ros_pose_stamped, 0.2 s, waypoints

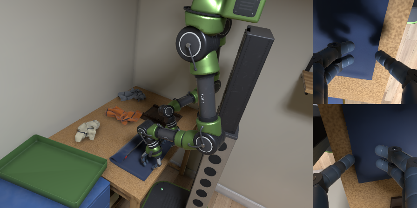R 162 -31 44, 9 -2 -100, 99 -14 9, 31, tips 0 -24 146, 12 23 147, -12 24 147. L 193 179 43, 9 -1 -100, -99 14 -9, 31, tips 0 24 145, 12 -24 147, -12 -24 147. Base. Camera -34 956 939, 25 -81 -52, -92 -37 13
right_pose: {position: {x: 0.1619, y: -0.0312, z: 0.0436}, orientation: {x: 0.753, y: 0.657, z: 0.027, w: 0.035}}
right_gripper: {position: 0.0310}
right_thumb: {thumb_x: 0.0000, thumb_y: -0.0244, thumb_z: 0.1455}
right_index: {index_x: 0.0115, index_y: 0.0233, index_z: 0.1470}
right_middle: {middle_x: -0.0115, middle_y: 0.0241, middle_z: 0.1468}
left_pose: {position: {x: 0.1934, y: 0.1793, z: 0.0426}, orientation: {x: -0.656, y: 0.753, z: -0.033, w: 0.028}}
left_gripper: {position: 0.0307}
left_thumb: {thumb_x: 0.0000, thumb_y: 0.0241, thumb_z: 0.1450}
left_index: {index_x: 0.0115, index_y: -0.0238, index_z: 0.1466}
left_middle: {middle_x: -0.0115, middle_y: -0.0237, middle_z: 0.1468}
base: {forward: 0.0000, left: 0.0000, turn_left: 0.000}

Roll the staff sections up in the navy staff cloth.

right_pose: {position: {x: 0.1556, y: -0.0291, z: 0.0205}, orientation: {x: 0.753, y: 0.657, z: 0.020, w: 0.025}}
right_gripper: {position: 0.0319}
right_thumb: {thumb_x: 0.0000, thumb_y: -0.0249, thumb_z: 0.1458}
right_index: {index_x: 0.0115, index_y: 0.0237, index_z: 0.1472}
right_middle: {middle_x: -0.0115, middle_y: 0.0243, middle_z: 0.1470}
left_pose: {position: {x: 0.1864, y: 0.1801, z: 0.0196}, orientation: {x: -0.657, y: 0.753, z: -0.026, w: 0.022}}
left_gripper: {position: 0.0317}
left_thumb: {thumb_x: 0.0000, thumb_y: 0.0251, thumb_z: 0.1453}
left_index: {index_x: 0.0115, index_y: -0.0238, index_z: 0.1468}
left_middle: {middle_x: -0.0115, middle_y: -0.0238, middle_z: 0.1470}
base: {forward: 0.0002, left: 0.0001, turn_left: 0.000}
